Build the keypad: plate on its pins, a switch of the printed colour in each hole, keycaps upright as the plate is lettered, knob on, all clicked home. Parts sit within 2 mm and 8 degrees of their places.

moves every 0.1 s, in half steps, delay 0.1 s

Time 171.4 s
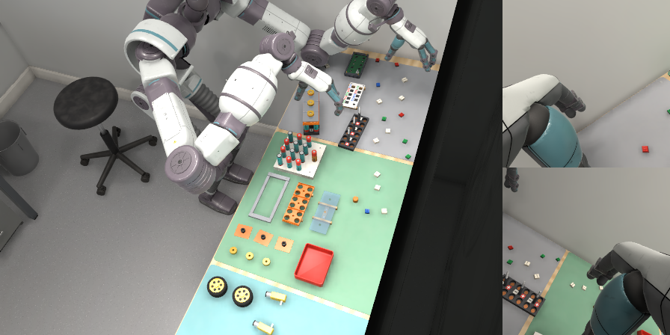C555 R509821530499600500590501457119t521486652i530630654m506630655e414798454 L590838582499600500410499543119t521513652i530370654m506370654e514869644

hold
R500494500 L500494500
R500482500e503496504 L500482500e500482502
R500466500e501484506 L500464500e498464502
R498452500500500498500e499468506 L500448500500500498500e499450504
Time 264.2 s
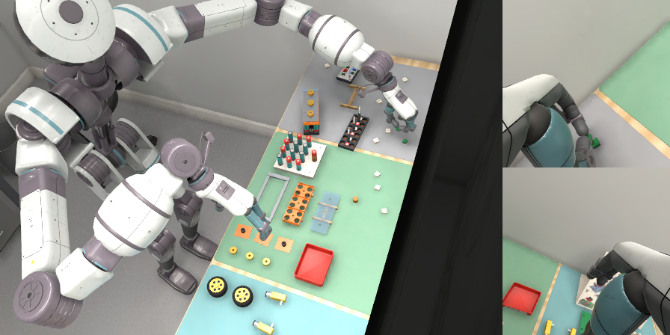C555 R454789409500600500585500448119t521486652i530630654m506630655e347768350 L578872538500600500421500561000t524453633i527431635m509444578e471791620

L460494606500492500500
L460498606498492502500
L460500606498492502500
L460500606500492502500
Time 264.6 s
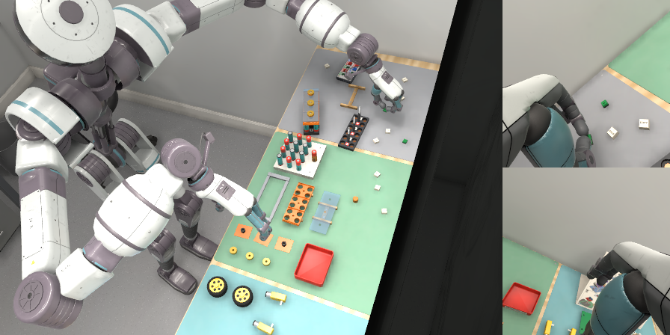C555 R454789408500600500585500448119t521486652i530630654m506630655e347768350 L570870560500600500417500556000t524453633i527431635m509444578e460782636

L460502606500492502500
L460500606500492500500
L460500606500492500500
L460500606500492502500
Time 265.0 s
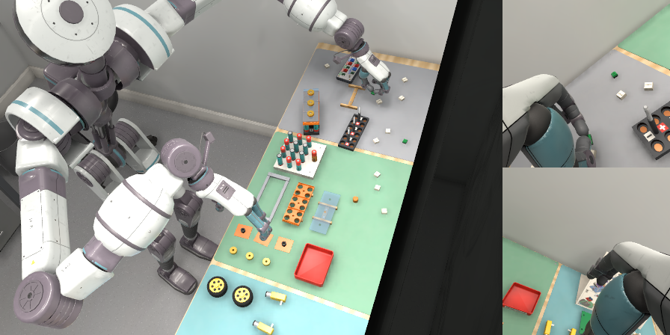C555 R454789408500600500585500448119t521486652i530630654m506630655e347768350 L562871582500600500414500551000t524453633i527431635m509444578e450772648

L460500606498490502500
L462500606498490500500
L462502606500492500500e460450526
L460506606500492502500e458460525
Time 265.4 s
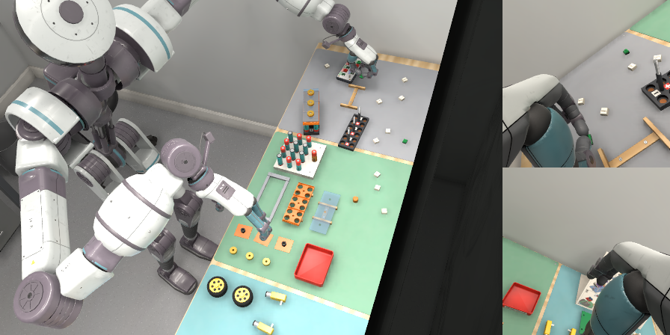C555 R454789408500600500585500448119t521486652i530630654m506630655e347768350 L553871604500600499411500546000t524453633i527431635m509444578e441760655

L462512604500492502500
L465526597500494500500
L470536584500496500500
L479542555
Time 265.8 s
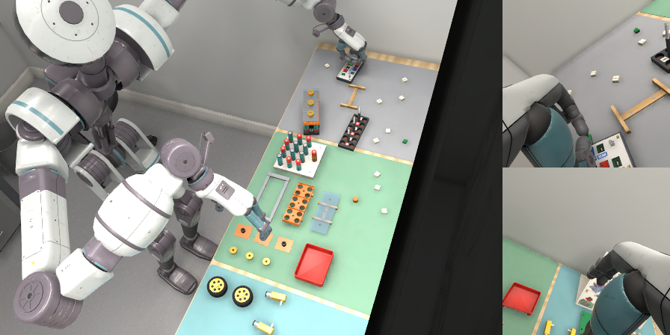C555 R454789408500600500585500448119t521486652i530630654m506630655e347768350 L546874625500600500409500542000t524453633i527431635m509444578e434753660

L491538526
L497526507
hold
hold
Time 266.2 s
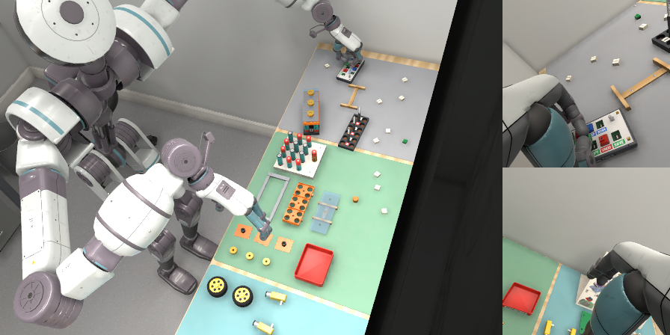C555 R454789408499600500585500448119t521486652i530630654m506630655e347768350 L544881630500600499409500541000t524453633i527431635m509444578e434755660

hold
L500504502500502500500
L502512502502504500500
L502518500502504500500
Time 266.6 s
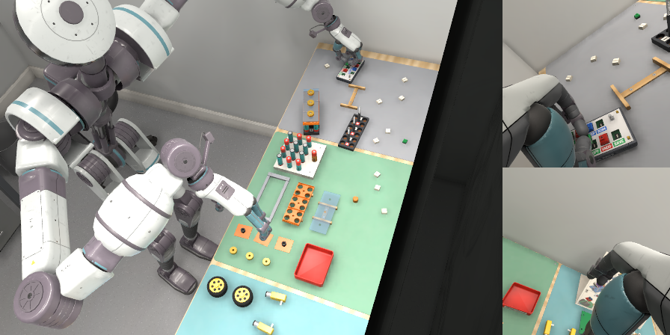C555 R454789408500600500585500448119t521486652i530630654m506630655e347768350 L544881630500600500409500542000t524453633i527431635m509444578e434755660

L500520498
L500516500
L500512502
L500508502
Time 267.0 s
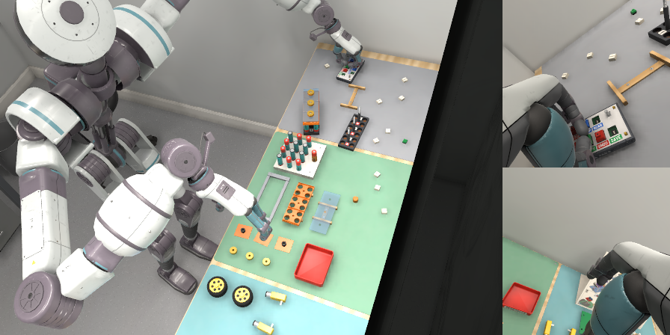C555 R454789408499600500585500448119t521486652i530630654m506630655e347768350 L544885630500600500410500543000t524453633i527431635m509444578e435757659

hold
hold
hold
L498500500497500495500t500492496i501507497m500501502
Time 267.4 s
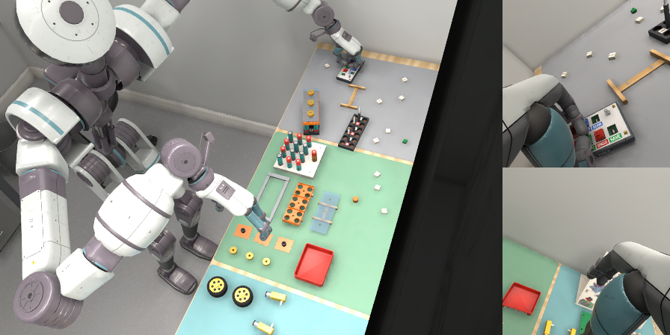C555 R454789408499600500585500448119t521486652i530630654m506630655e347768350 L544886630500600500410500543000t524453633i527431635m509444578e436758659

L496502501494500489500t501486493i502512494
L496506503494500489500t502483490i503516491
L496514503496500491500m500500499
L498522502t503483490i504517490
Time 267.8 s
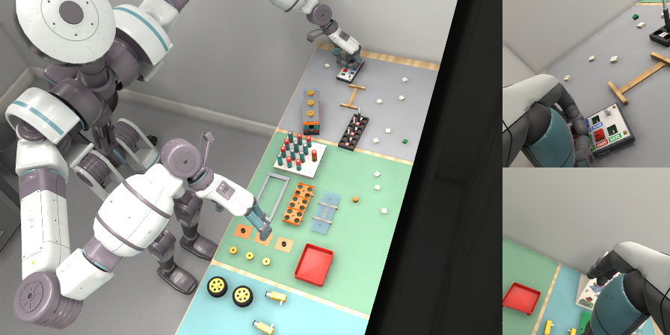C555 R454789408500600500585500448119t521486652i530630654m506630655e347768350 L544885630506600497410507543000t524452633i528431635m509445580e434759660

L498528500t502483490
L498528500t503483491
hold
hold
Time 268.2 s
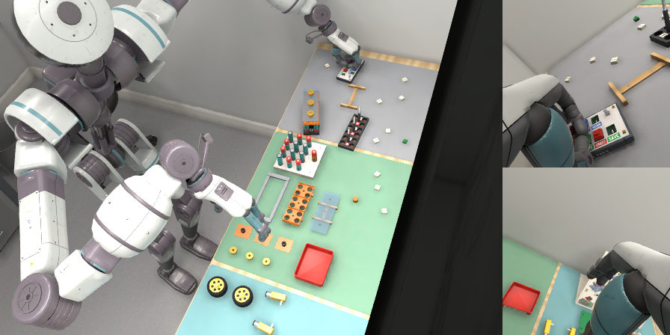C555 R453790408500600500585500448119t521486652i530630654m506630655e347768350 L544886630509600496410509543000t523452632i527430634m509445579e433760660

hold
L498512502500500502500t503487494i502514494
L498500502t501496498i501505498e491500506
L500498502t500501500i500500499
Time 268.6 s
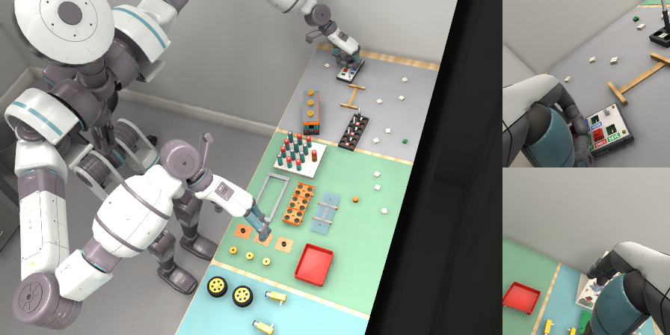C555 R454790408499600500585500448119t521486652i530630654m506630655e347769350 L544886630508600496410509543000t522452632i527430635m509445579e433760660

L500494502t500500499i500501500
L500478498
L502462491
L512450469t500501501i500499500m500501504e495482503
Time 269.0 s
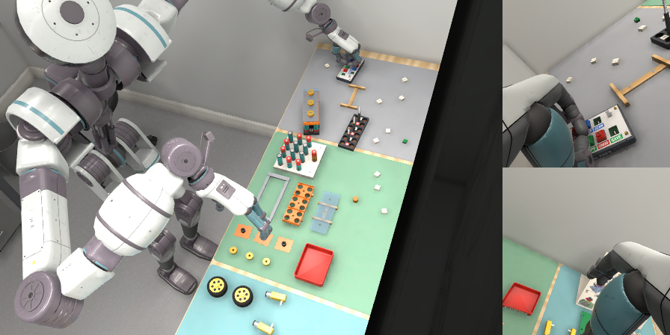C555 R454789409500600500585500448119t521486652i530630654m506630655e347768350 L544883630508600496410509543000t523452631i527431635m509445579e431759661

L524448448t501502501m500501508
L537456423500500502500m500502509
L544470407t501502501m500500508
L550482396503502504500m500500506
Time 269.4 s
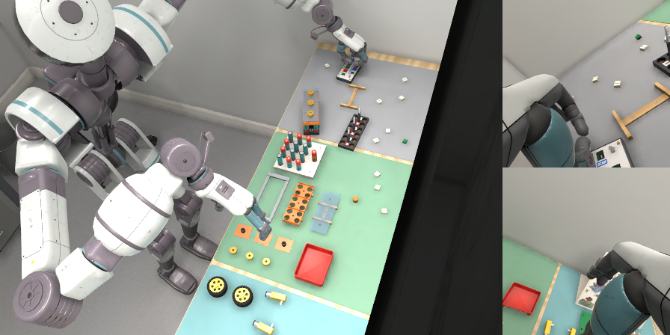C555 R454789409500600500585500448119t521486652i530630654m506630655e347768350 L549874618507600496410508543000t523453632i527430635m509447587e433755660

L552488394i500499501
L550494396500500502500
L548498396500500502500m499499501
L548500396500500502500
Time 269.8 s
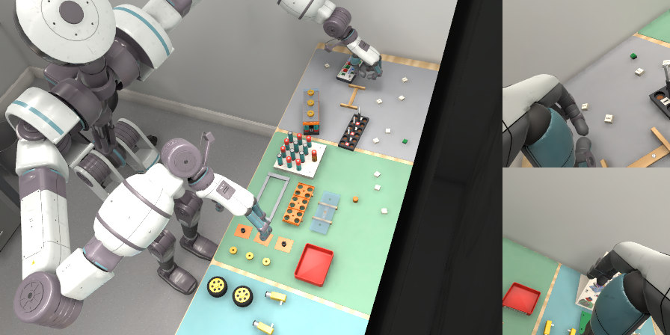C555 R454789408499600500585500448119t521486652i530630654m506630655e347768350 L558871599505600497410506544000t524454633i527429636m509446592e442762655

L550500394502500502500
L550500394502500502500
L550502394502500502500
L550502394500500502500
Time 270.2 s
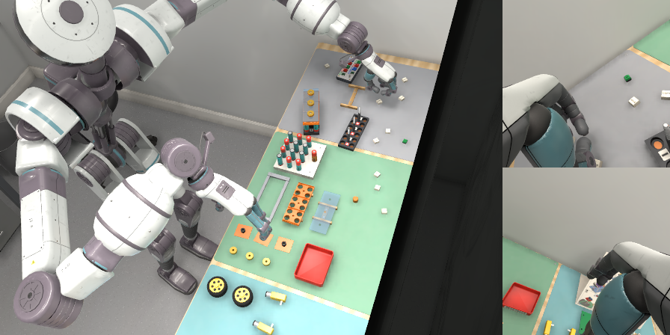C555 R454789408499600500585500448119t521486652i530630654m506630655e347768350 L570871575503600498410503543000t524454633i527429636m508445593e453773645

L548504396500500502500e557542431
L548506396502500502500
L550512396502500502500
L545528401
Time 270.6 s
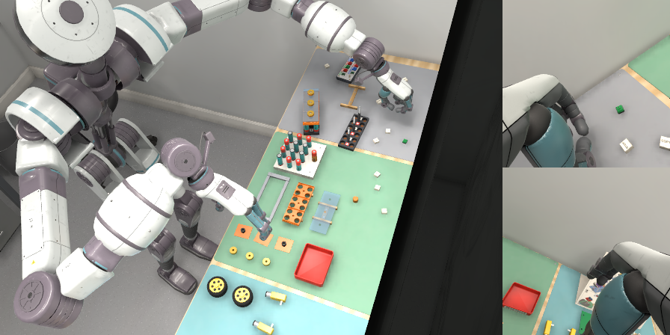C555 R454789409499600500585500448119t521486652i530630654m506630655e347768350 L580872553500600499410501543000t524454633i527429636m508445593e465783631

L542542414
L527548441
L512546471
L503530493
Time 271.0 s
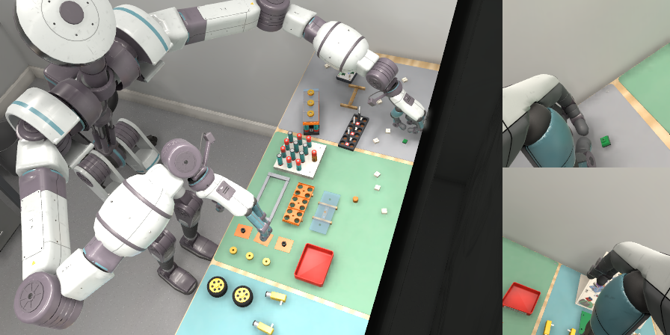C555 R454790408499600500585500448119t521486652i530630654m506630655e347768350 L587880537499600499410500544000t524454633i527429636m508445593e474792615

L498514502500500500500
L500500502
hold
hold
